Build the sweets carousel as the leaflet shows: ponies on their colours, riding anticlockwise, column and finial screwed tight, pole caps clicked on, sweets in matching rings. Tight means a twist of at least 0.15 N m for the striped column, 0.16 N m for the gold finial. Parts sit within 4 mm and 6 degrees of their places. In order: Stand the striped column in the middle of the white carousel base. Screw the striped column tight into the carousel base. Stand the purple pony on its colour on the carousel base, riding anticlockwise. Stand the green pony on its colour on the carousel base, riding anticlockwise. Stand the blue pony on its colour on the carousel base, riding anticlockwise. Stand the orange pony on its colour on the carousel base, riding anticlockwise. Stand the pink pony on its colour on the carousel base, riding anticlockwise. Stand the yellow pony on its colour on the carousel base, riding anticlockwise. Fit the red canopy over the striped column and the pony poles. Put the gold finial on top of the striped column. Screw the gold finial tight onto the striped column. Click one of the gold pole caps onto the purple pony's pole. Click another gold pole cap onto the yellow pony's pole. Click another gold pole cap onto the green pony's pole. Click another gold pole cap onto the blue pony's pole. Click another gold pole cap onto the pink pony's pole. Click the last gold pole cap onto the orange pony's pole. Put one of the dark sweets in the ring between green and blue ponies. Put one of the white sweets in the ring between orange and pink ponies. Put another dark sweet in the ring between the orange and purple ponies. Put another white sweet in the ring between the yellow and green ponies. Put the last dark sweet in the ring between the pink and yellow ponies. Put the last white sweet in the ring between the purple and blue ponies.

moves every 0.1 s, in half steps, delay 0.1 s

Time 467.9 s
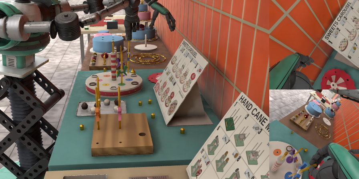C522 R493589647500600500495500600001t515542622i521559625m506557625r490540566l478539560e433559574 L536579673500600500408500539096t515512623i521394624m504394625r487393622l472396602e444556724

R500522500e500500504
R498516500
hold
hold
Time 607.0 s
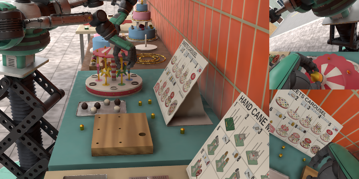C522 R491598562500600500600500500021t513520624i521555626m507557625r490540566l478539559e396547514 L473588645500600500576500566018t515469624i524435625m505438624r490458556l478458551e441546725

L494496498502612500500e538486412
L494496498502612500500
Re500498500 L494496500502612500500e518470422
L494496500502610500500e500428426
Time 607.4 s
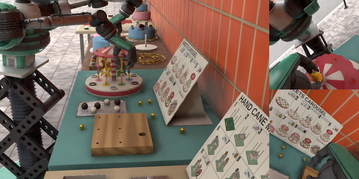C522 R491599562500600500600500500021t513520624i521555626m507557625r490540566l478539559e396548514 L473588645499600499600501495018t515469623i524435625m505438624r490458556l478458551e449544709

L494496502504600500500e486410434
L496496504504586500500e484428446
L498496504504558500500
hold
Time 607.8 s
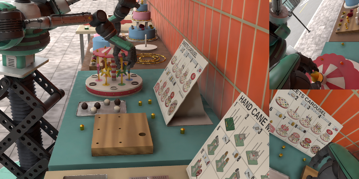C522 R491598562500600500600500500021t513520624i521555626m507557625r490540566l478539559e396548514 L473588645499600499577500436018t515469623i524435625m505438624r490458556l478458551e448531696

L498496504502508500500t501477492m501509496r500499500
Lt501474490i497515495m501510495
hold
L498496502502498498500t501482494i498510497m499507497
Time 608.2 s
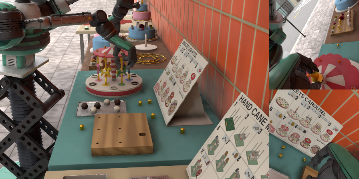C522 R491598562500600500600500500021t513520624i521555626m507557625r490540566l478539559e396548514 L472588645499600500573501431018t514469624i524435625m507437625r490457556l478458551e448530695

L498496502502496498500t501496499i500502499m499502499
L498496502502488498500t501501500i501499500m499500500e498494498
L498496502502474500500t501501500i500498500m500499500
L500496502502454500500t501501500i500498500m500498500
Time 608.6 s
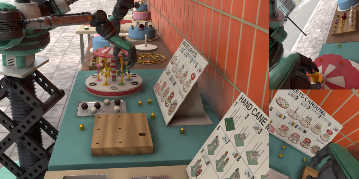C522 R491598562500600500600500500021t513520624i521555626m507557625r490540566l478539559e396548514 L472588645500600500576500435021t514472624i525434625m506436625r490457556l478458551e447529695

L500498502502426500500t501501500i500497500m500497500e498504522
L502500500502404498500t501504500i500496500m500495500r500501502l500501501
L502500502502392498500i500497500r500500504l501502505
L502500502500390500500r500501504l500501503e486522578
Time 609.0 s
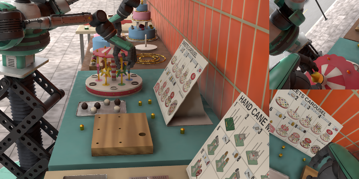C522 R491598562500600500600500500021t513520624i521555626m507557625r490540566l478539559e396548514 L473588645500600501599500483028t515475624i524431625m506432625r490458557l478459551e447530699

L500500502500390500500t500501500m500498500r500503504l501502506e482540594
L500500500500390500500r500503504
L500500502500388498500r500502504
L500498502500388498500i499500500r500500502l500500502
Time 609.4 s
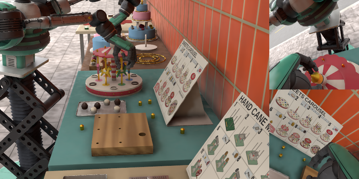C522 R491598562500600500600500500021t513520624i521555626m507557625r490540566l478539559e396548514 L473588645499600501583500555032t515477624i524430625m506430625r490461563l479461558e444536715

L500498502500390498500r500500502e440502584
L498498500500390500500l500500501
L498500500500390498500r500500502
L498498502500390498500r500499501
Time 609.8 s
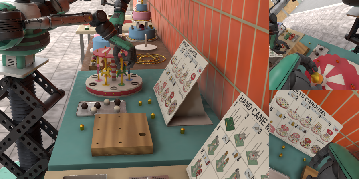C522 R491598562500600500600500500021t513520624i521555626m507557625r490540566l478539559e396548514 L473588645499600502522499598032t515477624i523430625m506430625r490461565l479461559e433536732

L498498502500394498500
L496498500500400498500
L496500498500404498500e474484512
L498500500502408498500e496498502
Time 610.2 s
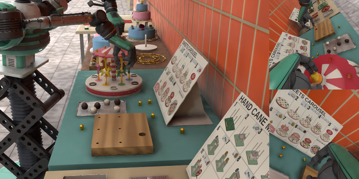C522 R491598562500600500600500500021t513520624i521555626m507557625r490540566l478539559e396548514 L473588646499600501452498588032t515477624i523430625m506430625r490460566l479461559e422534740

L498500500502404498500e514498488
L500498502504398498500
L498498500504392498500
L500498500504390496500
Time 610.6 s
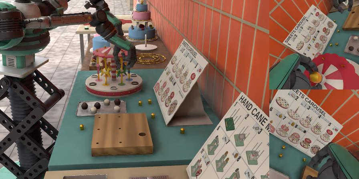C522 R491598562500600500600500500021t513520624i521555626m507557625r490540566l478539559e396548514 L473588646498600500412498547032t515477624i523430625m506430625r490460566l479461559e423532738

L498498498504390496500e542430402
L500498500504390498500
L498498500504398498500e534450396
L498500500504412500500
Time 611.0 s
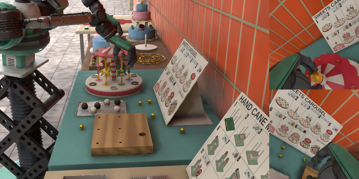C522 R491598562500600500600500500021t513520624i521555626m507557625r490540566l478539559e396547514 L472588646499600499406499465032t515477624i523430625m506430625r490460566l479461559e431520722

L498498500504440500500
L498498500504472500500
hold
hold
